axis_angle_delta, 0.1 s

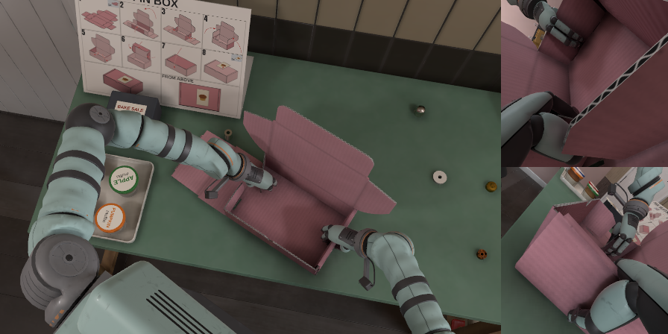R 453 -83 20, 1 9 -100, 3 100 9, 8, tips 13 28 104, 18 48 104, 5 49 104. L 481 138 15, 22 6 -97, -35 94 -2, 0, tips 14 -35 103, 17 -44 103, 5 -44 103. Base. Camera 69 -109 1347, 30 21 -93, 57 -82 0

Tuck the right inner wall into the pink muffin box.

right position: 0.0 -0.2 -1.0; rotation: 0.86 0.45 0.24 0.8; gripper: 0.0; thumb: 0.6 3.6 -2.1; index: -0.1 -1.9 -1.0; middle: 0.0 -0.8 -0.4
left position: 0.1 0.2 -1.4; rotation: 0.81 0.58 -0.02 0.7; thumb: 0.1 -1.8 -0.8; index: 0.0 1.1 -0.5; middle: -0.1 0.5 -0.2
base: 0.0 0.0 0.0
